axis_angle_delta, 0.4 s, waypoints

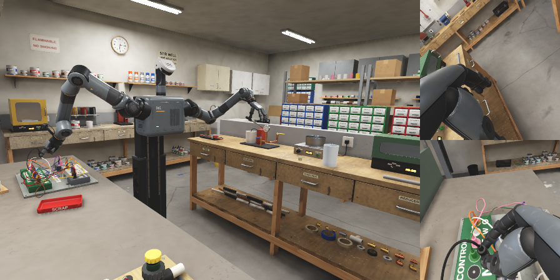R -279 -604 162, -10 -63 -77, -93 34 -16, 0, tips 15 35 123, 24 57 125, 6 45 63, -14 43 56. L 331 637 357, 0 0 -100, -100 0 0, 96, tips 17 13 122, 29 -106 123, 6 -107 125, -18 -107 121. Base. Camera 1393 -836 503, -72 68 -17, 68 73 2

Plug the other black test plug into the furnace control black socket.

right position: -1.7 -1.3 -4.1; rotation: -0.71 0.14 0.69 8.3; gripper: 0.0; thumb: 0.4 0.7 -0.2; index: -0.1 -0.8 -0.3; middle: 0.0 0.0 0.0; ring: 0.0 0.0 0.0
left position: 0.1 -0.1 0.1; rotation: 0.97 0.24 -0.09 0.1
base: 0.0 0.0 0.0
